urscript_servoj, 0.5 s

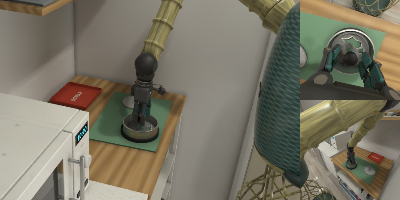R joints 118 28 31 120 94 40 -102, 608 -154 82, 1 0 -100, 2 100 0, 62. Torso joints 817. Base. Camera 311 1070 860, 19 -85 -48, -96 -26 8
servoj([2.0611, 0.4899, 0.5451, 2.0863, 1.6343, 0.7007, -1.7842])
rq_move(115)
set_torso([0.817])
set_base([0.000, 0.000, 0.0000])

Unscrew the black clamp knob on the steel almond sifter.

servoj([2.0814, 0.4566, 0.5096, 2.0842, 1.6589, 0.6564, -0.7867])
set_torso([0.818])
